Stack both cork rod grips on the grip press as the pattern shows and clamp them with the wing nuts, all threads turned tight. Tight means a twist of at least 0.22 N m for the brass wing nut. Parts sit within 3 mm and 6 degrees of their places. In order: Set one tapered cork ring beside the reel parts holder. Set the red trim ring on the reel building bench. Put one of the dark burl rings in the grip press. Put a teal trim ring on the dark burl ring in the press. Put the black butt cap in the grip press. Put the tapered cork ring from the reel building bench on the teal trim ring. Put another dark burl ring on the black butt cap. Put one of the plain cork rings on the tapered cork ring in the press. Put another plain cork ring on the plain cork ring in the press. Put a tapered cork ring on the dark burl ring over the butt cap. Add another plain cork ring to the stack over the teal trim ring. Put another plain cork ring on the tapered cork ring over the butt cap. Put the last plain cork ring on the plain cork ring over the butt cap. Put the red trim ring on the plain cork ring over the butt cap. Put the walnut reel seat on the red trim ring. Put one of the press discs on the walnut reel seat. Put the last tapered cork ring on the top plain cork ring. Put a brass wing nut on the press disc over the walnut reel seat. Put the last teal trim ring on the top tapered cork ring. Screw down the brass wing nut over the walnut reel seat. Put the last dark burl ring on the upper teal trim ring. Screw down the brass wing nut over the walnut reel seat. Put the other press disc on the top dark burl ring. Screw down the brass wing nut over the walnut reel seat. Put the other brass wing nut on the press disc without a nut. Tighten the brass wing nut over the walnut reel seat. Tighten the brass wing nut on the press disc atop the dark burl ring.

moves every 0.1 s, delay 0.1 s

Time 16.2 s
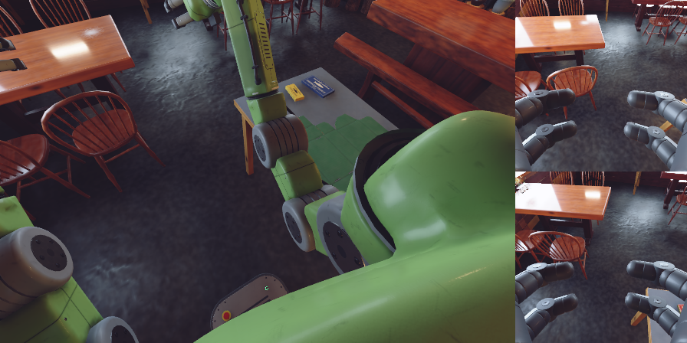C558 R456563413443550566576500565048t518468630i518532631m482532631r482468631e515587320 L363563357470550581594500535048t518532630i518468631m482468631r482532631e422577254

B557500501
B558500500
B558500500
B558499500
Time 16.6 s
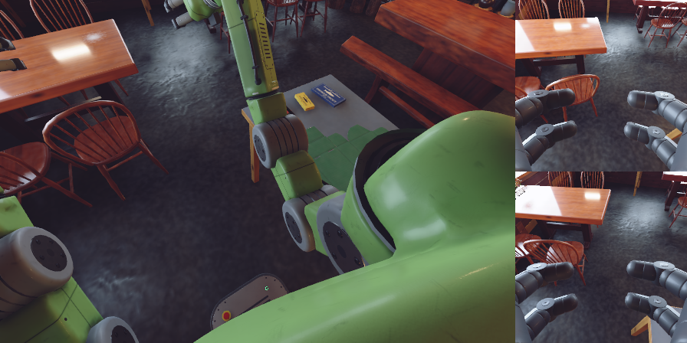C558 R456563413443550566576500565048t518468630i518532631m482532631r482468631e514587320 L363563357469550581594500535048t518532630i518468631m482468631r482532631e422577254

B558499501
B559499501
B558500501
B559500500
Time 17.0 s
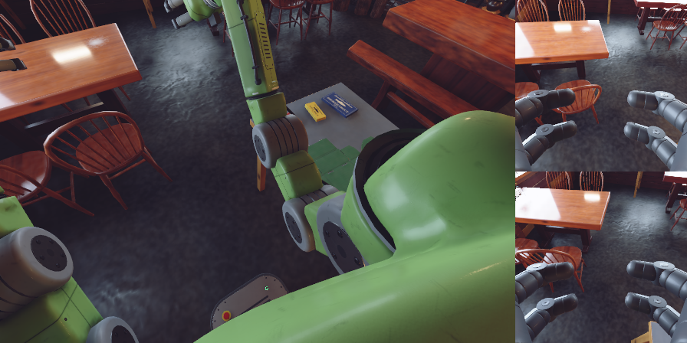C558 R456563413443550565576500565048t518468630i518532631m482532631r482468631e515587320 L363563357470550581594500535048t518532630i518468631m482468631r482532631e422577254

B558500500
B559499501
B558499501
B558499501
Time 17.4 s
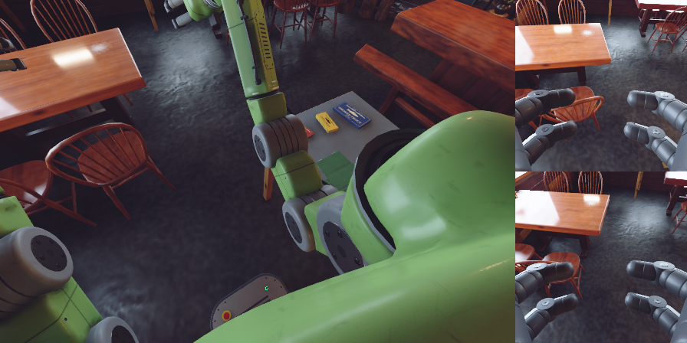C558 R456563413443550566576500565048t518468630i518532631m482532631r482468631e513587323 L363563357470550581594500535048t518532630i518468631m482468631r482532631e421577257

B557500500
B556500500
B556500500
B555499501
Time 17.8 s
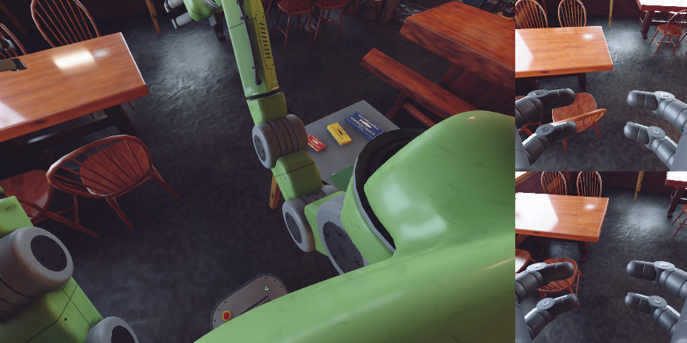C558 R456563413443550565576500565048t518468630i518532631m482532631r482468631e515587320 L363563357470550581594500535048t518532630i518468631m482468631r482532631e422577254

B554499501
B553500501
B553500500
B551500500
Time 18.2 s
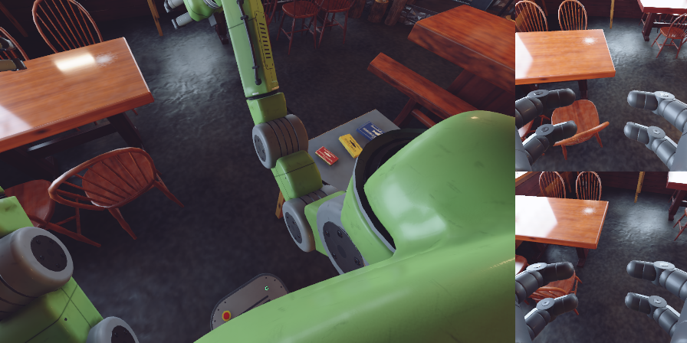C558 R456563413443550565576500565048t518468630i518532631m482532631r482468631e514587320 L363563357469550581594500535048t518532630i518468631m482468631r482532631e422577254

B550499500
B548500501
B547500501
B546500501
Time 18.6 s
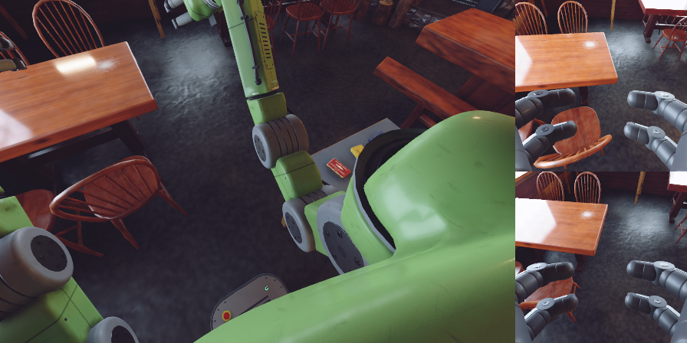C558 R456563413443550565576500565048t518468630i518532631m482532631r482468631e515587320 L363563357470550581594500535048t518532630i518468631m482468631r482532631e422577254

B545499500
B543499500
B541500500
B539500501
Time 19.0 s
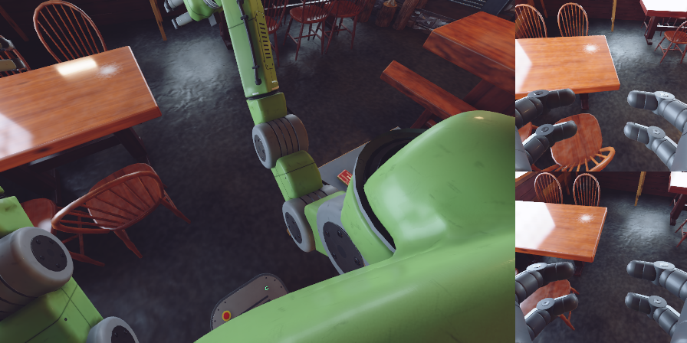C558 R456563413443550565576500565048t518468630i518532631m482532631r482468631e514587320 L363563357470550581594500535048t518532630i518468631m482468631r482532631e422577255

B538500501
B536499500
B534500500
B532500500
